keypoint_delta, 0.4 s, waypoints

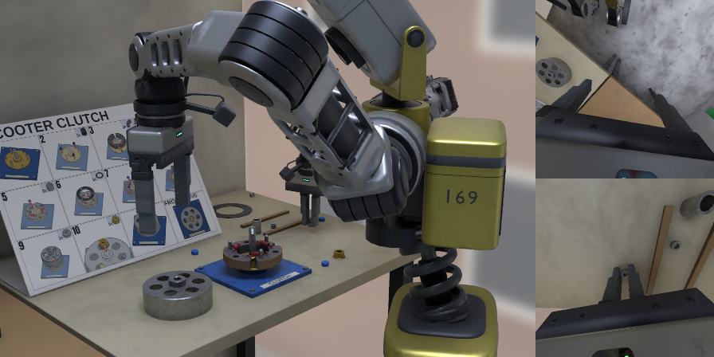R 94 590 1677, 0 100 1, -87 -1 50, 13. L -142 322 964, 0 100 0, -27 0 -96, 110. Base. Camera 618, 0 28 96, 100 1 0

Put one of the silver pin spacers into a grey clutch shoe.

R454432379492501514509501487 L500500500 B500500500
